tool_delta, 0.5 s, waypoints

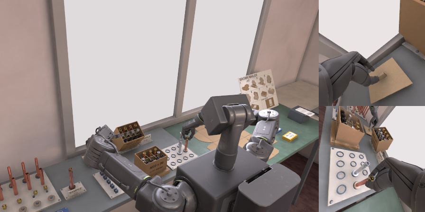R 219 854 1269, 0 100 0, -99 0 12, 4, tips 12 27 104, 13 51 105, 6 37 62, -9 34 56, -18 33 50. L -259 888 1154, -6 100 8, 68 10 -73, 9, tips 13 -24 105, 13 -54 106, 6 -36 63, -8 -34 56, -18 -33 50. Base. Camera 952, 4 46 88, 100 -8 0

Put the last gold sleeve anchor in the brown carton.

R500501474500500500496t501509497i501491497m500500495r500500496l501500496 Lt500500500i500500500m500500500r499500500l500500500 B500500500
